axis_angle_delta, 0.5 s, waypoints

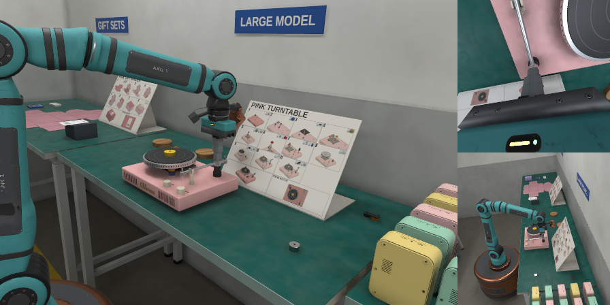R 569 271 118, 0 0 -100, -70 71 0, 0. Base. Camera 579 -756 460, 2 95 -30, 100 -1 3

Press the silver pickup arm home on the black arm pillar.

position: 0.2 -0.2 1.5; rotation: 0.73 -0.64 -0.23 0.1
base: 0.0 0.0 0.0
